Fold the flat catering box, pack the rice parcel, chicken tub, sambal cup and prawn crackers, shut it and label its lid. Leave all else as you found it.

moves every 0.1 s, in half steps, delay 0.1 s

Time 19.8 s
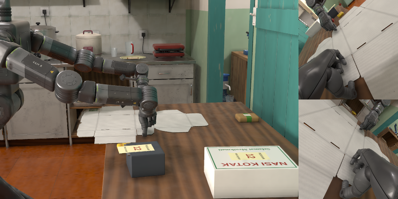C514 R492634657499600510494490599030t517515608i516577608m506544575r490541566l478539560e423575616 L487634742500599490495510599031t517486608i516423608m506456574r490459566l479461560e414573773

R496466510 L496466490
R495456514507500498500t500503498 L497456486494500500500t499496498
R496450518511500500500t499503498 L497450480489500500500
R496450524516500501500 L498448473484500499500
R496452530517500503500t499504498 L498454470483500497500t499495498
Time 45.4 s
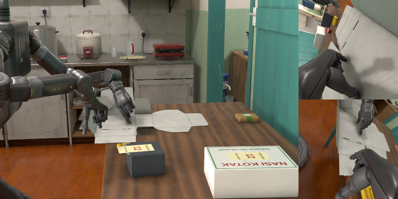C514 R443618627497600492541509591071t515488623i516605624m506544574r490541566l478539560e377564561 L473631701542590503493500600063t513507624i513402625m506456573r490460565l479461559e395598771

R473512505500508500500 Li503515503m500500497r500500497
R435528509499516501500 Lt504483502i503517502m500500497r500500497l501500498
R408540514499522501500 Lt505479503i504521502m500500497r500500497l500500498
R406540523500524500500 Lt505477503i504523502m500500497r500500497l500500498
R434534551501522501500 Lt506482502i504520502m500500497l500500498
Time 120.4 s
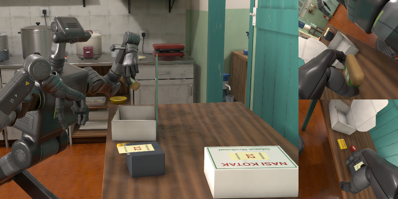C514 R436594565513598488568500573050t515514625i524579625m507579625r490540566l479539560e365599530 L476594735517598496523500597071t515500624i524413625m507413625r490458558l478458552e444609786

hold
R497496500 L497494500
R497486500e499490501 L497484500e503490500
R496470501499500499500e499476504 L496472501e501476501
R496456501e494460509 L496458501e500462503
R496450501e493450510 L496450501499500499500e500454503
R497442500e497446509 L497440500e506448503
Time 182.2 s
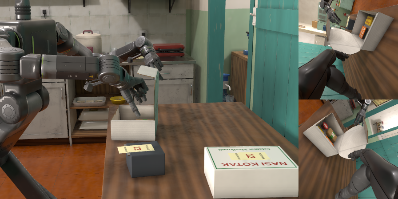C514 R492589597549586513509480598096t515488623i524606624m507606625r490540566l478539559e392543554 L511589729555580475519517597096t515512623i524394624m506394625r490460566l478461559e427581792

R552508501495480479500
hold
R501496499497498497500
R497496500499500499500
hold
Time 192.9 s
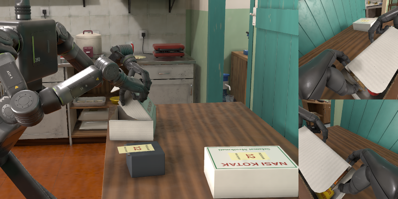C514 R481595641497589545592484536061t516509625i524586625m506585625r490540566l479539559e396584575 L484595688491589456414515549062t516492624i524414625m506415625r490460566l479461560e427594777

Rr500500497 L500500500500500500500i500503500
Rr500500497l500500497 L499500499t501497500
Rt501503500r500500497 Li500503500
Rl500500498
Rr500501497l500501498
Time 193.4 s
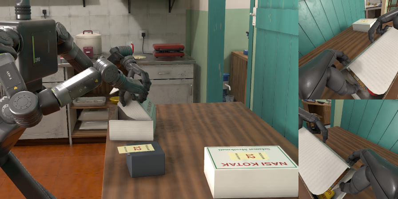C514 R481595641498589546592484536056t514512624i524584625m507583625r490540562l479540556e396585575 L484595688491589456414516549061t516492624i524415625m506415625r490460566l479461560e427594777

Rt502501500i500498500m500499500l500501498 Lt500497500
R497500500t502500500i500499500 Lt500496500i499503500
Rt502499500
Rt502498500m499500500r500500501l501499501
Rr500500502l501499502
Ri500499500 L497498500
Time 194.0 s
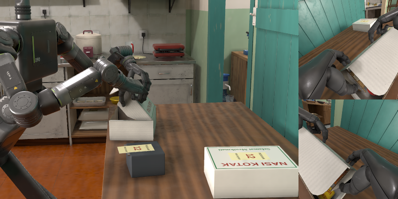C514 R481595641498589545592484536058t514511624i524585625m506583625r490541561l479540555e396584575 L484596688491589456414516549060t515491624i524416625m506415625r490460566l479461560e427594777

Rr500500502l500500502
R496502499496494499500t501500500i499500500r500500501l500500501 L496500501504504499500t501499501i500500501m500498500
R490506493490484496500t500501500i500499500r500500499l500500499 L492506506510514496500t502500501i500499501
R486510489484476493500t500499500i500501500m500501500 L487510510514522491500t502501500
R484514488482472493500t500498500i500501500m500502500 L485512513515526490500
R484512488482472493500t500497500i500501500m500502500 L485512513517526488500i500501500
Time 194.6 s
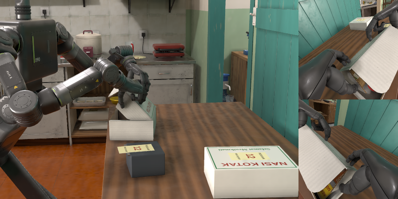C514 R480597640496592540588484545061t514510624i524586625m506584625r490541562l479540556e396583574 L483597689490592461419516557063t515492625i524413626m506414625r490460566l479461560e428593779

R486512486483474492500i500501500 L486512514517526491500t499501500
R473490488483476489500m500501500 L489510511515524493500t499502500i500502499
R450452485481480482500 L494504506514518494500
R431430488484484473500i499498500 L497498503513512496500i499504499
R422438494484488468500t501499500i500498500r500500502l500500502 L497496500513512498500i499505500
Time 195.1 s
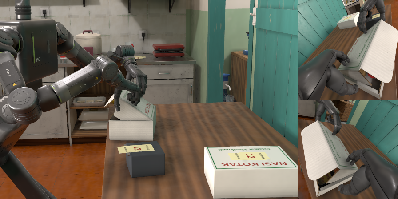C514 R474596636498597524575485565066t514507624i524589625m506587625r490540561l479540555e395580571 L481600693491596475433513574066t516493624i524411625m506413625r490460566l479461560e430588782

R421468504487490465500t501500500i500498500 L499496501513512498500i499506500
R421492513488492463500 L500498500513512498500
R423516525492494465500r500500502l500500502 L501498501514512497500i500506501
R428530539494494466500r500500502 L501498501514512497500i500507501
R443546559495494473500 L501498501513512498500
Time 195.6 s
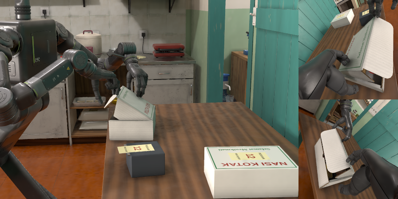C514 R456589637526596514563472573065t515507624i524587625m506587625r490540564l478540557e378579562 L481599693492599486441506581066t515493624i523411625m506413625r490460566l479461560e435586780

R467560577496496485500r500500502l500500501 L500498500513510498500i500507500
R493564571 L500498500510508498500
R512560539 L501500501i501506500
R523548508
R525534497m501500500
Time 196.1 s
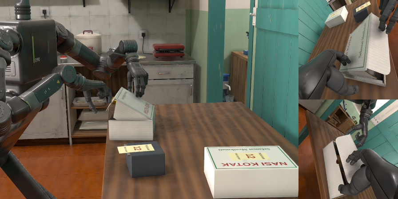C514 R450603651537592512557467575065t515507624i524587625m506587625r490540566l478540559e372592570 L482599694493600495448500585064t515493624i524416625m506413625r490460566l479461560e439584777

R525520497 L496500499i500502500
R525512497 L496504499i500501500
R518508498m500501501 L493508499i500499500
R507506498m499501501 L492514500
R496508499m499502501l501499500 L489518500i501498500
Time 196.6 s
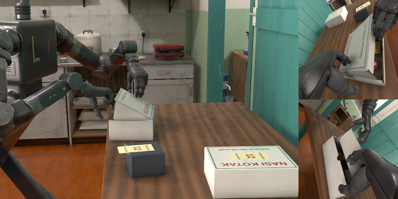C514 R455608651537592513557467575064t515507624i524587625m507585625r490540566l478540559e374592571 L481599693493600495447501585063t515493624i523417625m506413625r490460566l479461560e438584778

R490508499 L487524502501502501500
R489508500m499503500 L489526500i501499501
R487506502m498504500 L490524499
R489504500501502499500 L492520500i501499501
R496500499 Li501499500
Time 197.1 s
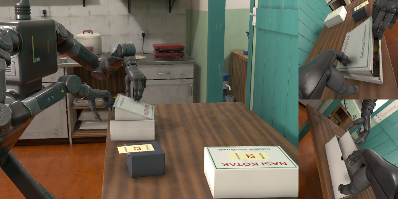C514 R453611651537592512557467575064t515507624i524587625m507585626r490540566l479539559e371593571 L479603694493600494448501585065t515493624i523414626m506413625r490460566l479461560e435585779

Rm499505499
L499506499
Li501502500
Rm499505500
Li501503500
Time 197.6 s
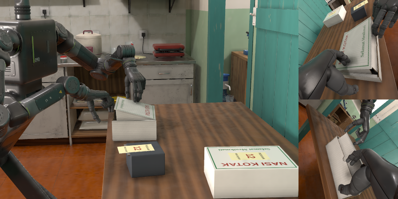C514 R452611651538592512557466575064t515507624i524587625m506586625r490540566l479539559e370593571 L479604694493600495448501585066t515493624i523411625m506413625r490460566l479461560e435586780

R497494489500498500500t500505500i500495500m500498500 L496506499
R482484455500494500500t500510500i500490500m500491500 L484514499501498501500i501504500
R473472418500490500500t500513500i500487500m500488500 L476522499501494501500
R484464396500488500500t500512500i500488500m500488500 L475524498i501504500
R507460390501490501500t500510500i500489500m500488500 L479524499
R524460389501492501500t500508500i500496500m500496500 L486526500i500501500
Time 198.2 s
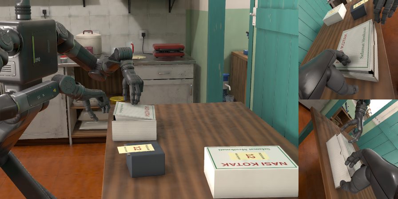C514 R449607638537592514552467578040t515519624i524574625m506575625r490540566l479539559e363580559 L476607694493600494445501584065t515493624i524415625m506413625r490460566l479461560e432587781

R527460392501492501500t500502500i500496500m500496500 L492526500i499498500
R525460394500490500500t500503500m500498500
R521462406500492500500t501504499i499497499m500496499r500500499 L496510501
R513476443500494500500t500499500i499500500m501500500 L497508503503500503500
R504490482t500504499i499498500m500498500
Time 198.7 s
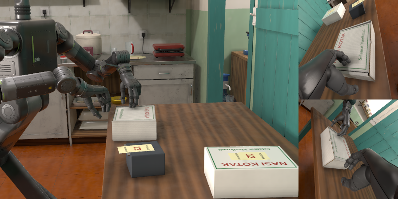C514 R455597612536592517547466582025t515527624i524567625m506567625r490540566l479539559e358564551 L474611693494600494445502584065t515493624i524414625m506413624r490460566l479461560e430588782

Rt501514496i499493499m500494498r500500498l500501498
Rt500499500i501501500m500500501r500500499l500500499 Lm501501502
Rt500496502i501502501r500500501l500500501
R501500501t499492502 Lm501502502
Rt500497501m500501500 L497510500
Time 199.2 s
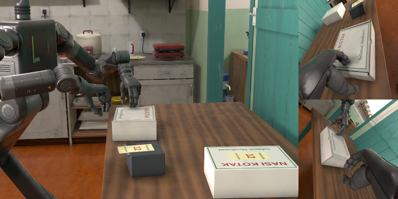C514 R455596609535592518546466582021t515530623i524565625m506566625r491540565l479539558e358563551 L474610693494600494445501584065t515493624i524414625m506412625r490460566l479461560e430588782

R504498501503500500500
R511492503507500496500e500518506
R520484503514502491500e500530511
R528480500522504486500e497540517
R534474491527508481500e493548521
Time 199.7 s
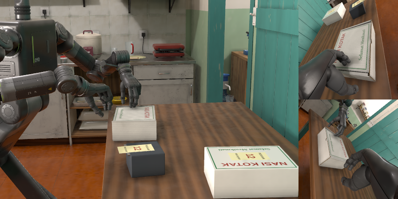C514 R457595610538590522545461580025t515527624i524566626m506567625r490540566l479539560e358566552 L474610693494600494445502583065t515493624i524414625m506413625r490460566l479461560e430588782

R538472478532514478500e488558527
R536472460535520475500e481564534
R533476437538526473500e471568541
R524486415538534473500e463568547
R514498394536540474500e457566550
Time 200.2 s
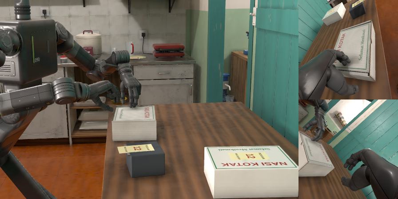C514 R467587600561570539544430556025t515527624i524566626m506567625r490540566l479539560e353583561 L474610693494600494445502584065t515493624i524414625m506413625r490460566l479461560e430588782

R498510378532544478500e453558552
R482522372528546483500e450550552
R468530375521546487500e450540549
R461534387517542491500e454532545
R462532407513534496500e462522536
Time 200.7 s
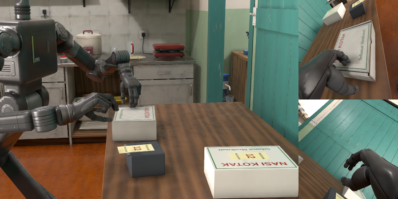C514 R465590573581551528546414523025t515527624i524566626m506567625r490540566l479539560e343594571 L474610693494600494445502583065t515493624i524414625m506413625r490460566l479461560e430588782

R471524435508524497500e474514524
R484514465504514499500e486506512
hold
hold
hold
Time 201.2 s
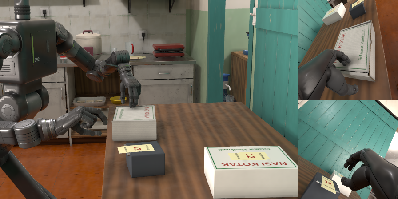C514 R459595558587547516546412508025t515527624i524566626m506567625r490540566l479539560e337597577 L474610693494600494445502583065t515493624i524414625m506413625r490460566l479461560e430588782

Lm502501501
hold
R503498503
hold
L496510501
Lm501501501
R501500501
hold
R504510501
R511534503e522528527 Lm500501501
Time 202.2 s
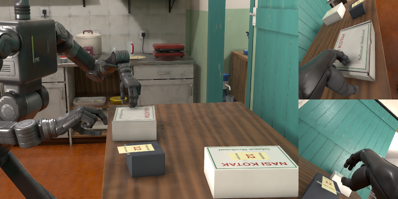C514 R459595558587547516546412508025t515527624i524566626m506567625r490540566l479539560e337597577 L474610693494600494445502584065t515493624i524414625m507413625r490460566l479461560e430588782

R518558504
R521568504
R523568502497500500500
R524564504
R530554507
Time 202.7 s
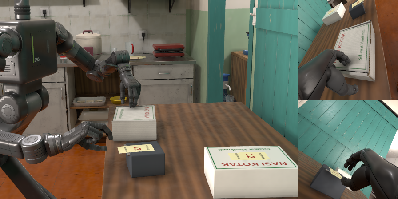C514 R464609559587547516546412509025t515527624i524566626m506567625r490540566l479539560e344604584 L474610693494600494445502584065t515493624i524414625m507413625r490460566l479461560e430588782

R537532508
R543510508 Lm500501501
R544500506
R538498506
R523498505
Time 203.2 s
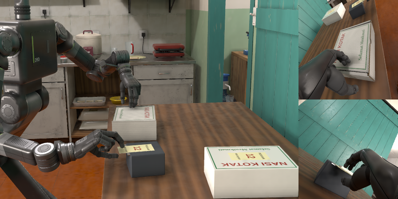C514 R473615560587547516546412509025t515527624i524566626m506567625r490540566l479539560e355607587 L474610693494600494445502584065t515493624i524414625m507413625r490460566l479461560e430588782

hold
hold
hold
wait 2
R500500500e496496493 Lm499501501
hold
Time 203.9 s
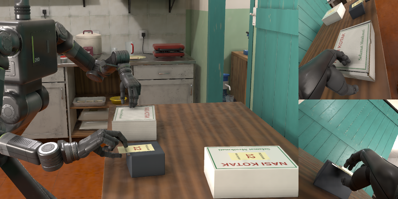C514 R474615561587547516546412509025t515527624i524566626m506567625r490540566l479539560e357607587 L474610693494600494445502584065t515493624i524414625m507413625r490460566l479461560e430588782

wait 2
Rt500502500i500497500m500498500
Rt500506500i500494500m500495500
Ri500494500
Rt500505500i500493500m500495500 Lm500501502
Rt500504500i500493500m500495500
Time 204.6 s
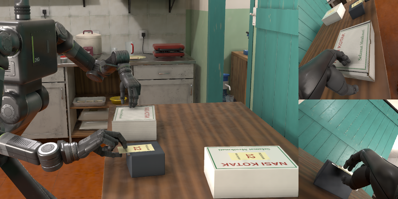C514 R474615561587547516546412509015t515532624i524561626m506562625r490540566l479539560e356606586 L473610693494600494445502584065t515493624i524414625m506413625r490460566l479461560e430588782

Rt500504500i500493499m500495500
Rt500504500i500493499m500495500 Lm501500501
R500500500t500505500i499499499m500495500
Rt500505500m500495500
Rt500505500m500494500
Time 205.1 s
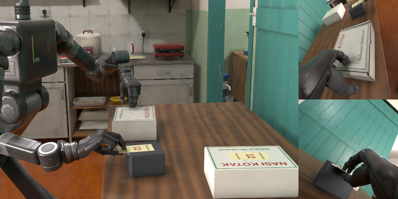C514 R474615561587547516546412509003t515538625i524556626m507556626r490540566l479539560e356606586 L474610693494600494445502584065t515493624i524414625m507413626r490460566l479461560e430588782

Ri500498500m500498499
Rt500508497i499495499m499495497r500500499l500500499
Rt501514494i499492497m499492495r500500497l500500497
Rt501517493i498491496m499489494l501500497
R503502500t502515494i498491496r500500497
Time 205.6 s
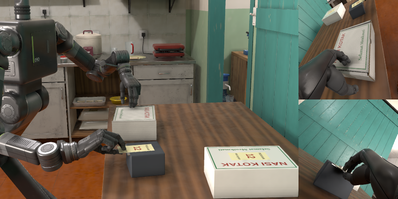C514 R474615561587547516546411509000t515541624i524555626m506556626r491540565l479539559e356606586 L474610693494600494445502584065t515493624i524414625m507413626r490460566l479461560e430588782

Rt501513495r500500497l501501497
Lm500501500
Rr499500497
Rr499500497l500500498 Lm499501500
Rl500500498 Lm499501501
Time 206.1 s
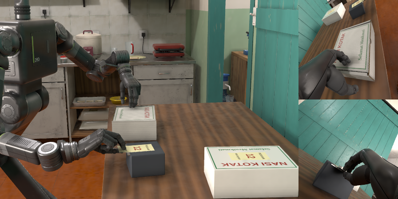C514 R474614561587546516545411509000t515542624i523554625m507555626r491540561l479540555e356606586 L474610693494600494445502584065t515493624i524414625m507413625r490460566l479461560e430588782

R500498500r500501497l500500498
R499484499
R496464499 Lm500502502
R489444497m499492496r500501499l500501499
R482430496
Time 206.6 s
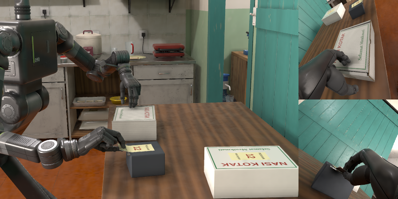C514 R474612561587547516546412509000t515542624i523553625m507553625r490541557l479540552e355606585 L474610693494600494445501584065t515493624i524414625m506413625r490460566l479461560e430588782

R480424497
R482418499t502513495i499492497r500501499l500501499e463464458
R482408499 Lm500501501
R483416500
R492448500
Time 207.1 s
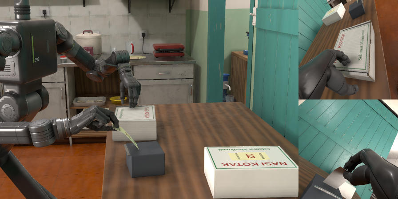C514 R469593560587547515546412509000t515542624i524553625m507553625r490542556l478542551e346598576 L474610693494600494445502584065t515493624i524414625m506413625r490460566l479461560e430588782

hold
hold
R501500501
Lm501501501
R503500506500498500500
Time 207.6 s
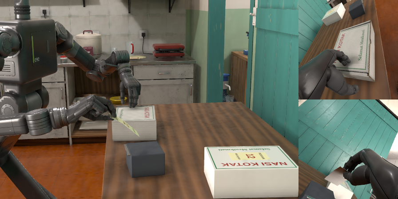C514 R468586559587547516546412509000t516542624i524553625m507553625r490542556l478542551e344595573 L474610693494600494445502584065t515493624i524414625m506413625r490460566l479461560e430588782

R512504517501494501500
R523508536500488503500
R535510559499480504500m499494498r499501500
R545510580499474504500
R552510601499468504500e558498492
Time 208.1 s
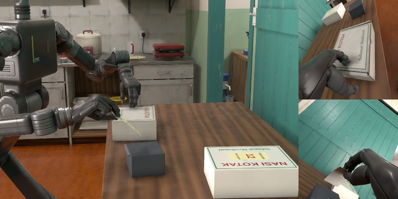C514 R471588566585548522546412512000t516542624i524552625m507553625r490542556l478542551e348596573 L474610693494600494445502584065t515493624i524414625m507413625r490460566l479461560e430588782

R556508621499460504500e569496492
R556502638497454506500e582494496 Lm500500501
R555496650497450506500e593492501
R548488661494446506500e602486507
R538484665494444506500e608482512
